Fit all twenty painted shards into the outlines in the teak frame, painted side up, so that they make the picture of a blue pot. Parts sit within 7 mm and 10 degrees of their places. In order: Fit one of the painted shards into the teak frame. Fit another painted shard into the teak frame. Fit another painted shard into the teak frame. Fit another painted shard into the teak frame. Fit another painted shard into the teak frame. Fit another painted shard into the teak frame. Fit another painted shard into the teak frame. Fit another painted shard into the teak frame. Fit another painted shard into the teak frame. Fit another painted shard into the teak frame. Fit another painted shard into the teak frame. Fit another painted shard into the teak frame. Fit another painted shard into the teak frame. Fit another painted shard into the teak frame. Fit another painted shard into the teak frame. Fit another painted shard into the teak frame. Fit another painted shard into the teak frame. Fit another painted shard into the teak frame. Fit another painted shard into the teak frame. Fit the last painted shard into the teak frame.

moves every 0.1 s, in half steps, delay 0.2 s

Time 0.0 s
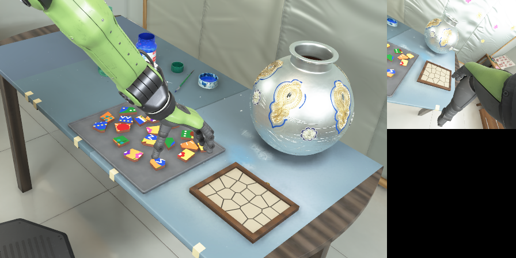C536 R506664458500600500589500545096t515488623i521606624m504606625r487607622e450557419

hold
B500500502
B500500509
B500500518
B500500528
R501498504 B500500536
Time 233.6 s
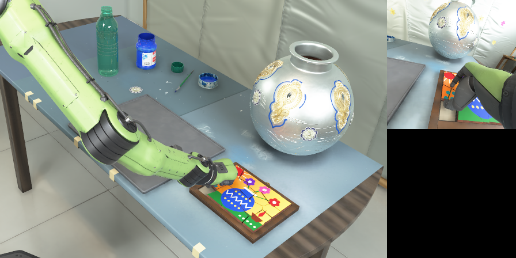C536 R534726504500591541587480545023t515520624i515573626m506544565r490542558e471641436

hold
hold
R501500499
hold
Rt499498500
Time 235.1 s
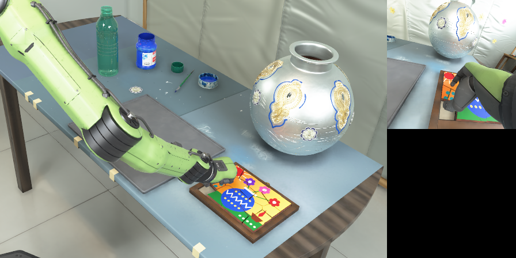C536 R533722503498592538587483546027t515518624i515576626m506543572r490540564e473636433

R435470500460440480500
R428484499460438477500
R424494497462436476500
R421498494466436477500
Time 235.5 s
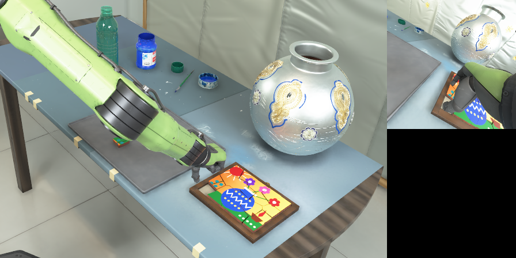C536 R523717502500599515565488575031t515515624i515579626m506543574r490540566e480623431

R411504490470436479500
R400508487473436479500
R393514483482442479500
R394518481490454484500
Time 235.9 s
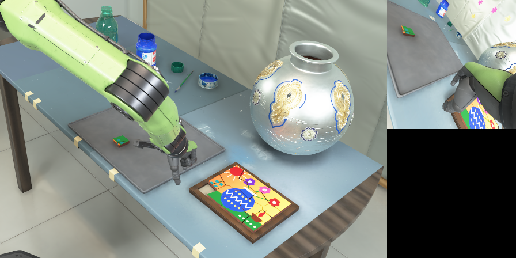C536 R505717499516599495522502598031t515515624i515579626m506543574r490540566e484613432

R412516483496468487500
R436512487500480492500
R466506494500490497500
R490502499
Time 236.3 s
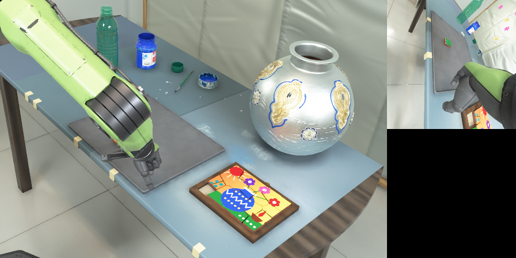C536 R485721496530595495492508599031t515515624i515579626m506543574r490540566e477618425

hold
hold
B500500501
B500500508
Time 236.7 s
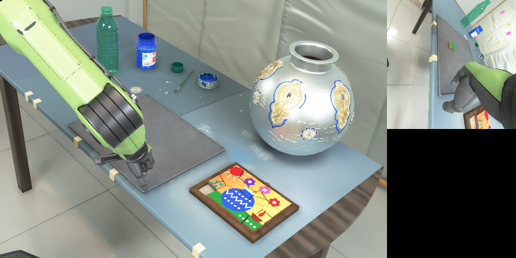C536 R483721495530595496489508599031t515515624i515579626m506543574r490540566e474621422

B500500521
B500500537
B500500550
B500500561
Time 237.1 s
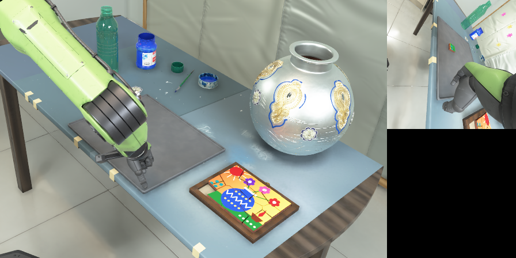C536 R482721501530595498484508598031t515515624i515579626m506543574r490540566e477621428

R499498501 B500500568
B500500573
R499500501 B500500573
R499500501 B500500571
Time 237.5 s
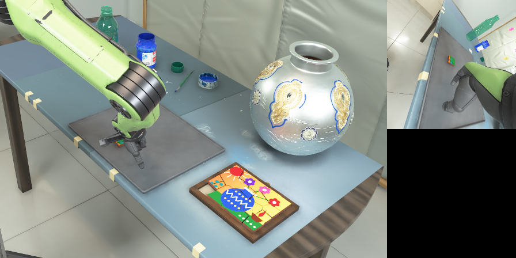C536 R474721523530595503465508593031t515515624i515579626m506543574r490540566e484620451

B500500564
B500500555
B500500544
B500500530
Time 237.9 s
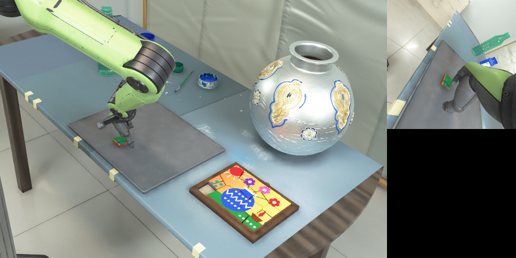C536 R464721541529595509449508586031t515515624i515579626m506543574r490540566e486620469

B500500515
R501502499
hold
hold
